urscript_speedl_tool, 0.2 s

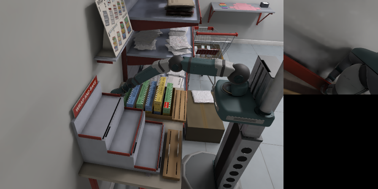R -212 964 1131, -15 99 -7, -88 -10 47, 0, tips 15 39 124, 17 54 126, 6 44 69. Base. Camera 1845, 0 62 78, 100 1 0

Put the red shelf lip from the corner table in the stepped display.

speedl(in_tool([-0.022, 0.005, -0.026, 0.00, -0.02, 0.00]), a=5)
rq_move(255)
set_thumb([0.000, 0.000, 0.000])
set_index([0.000, 0.000, 0.000])
set_middle([0.000, 0.000, 0.000])
set_base([0.000, 0.000, 0.00])
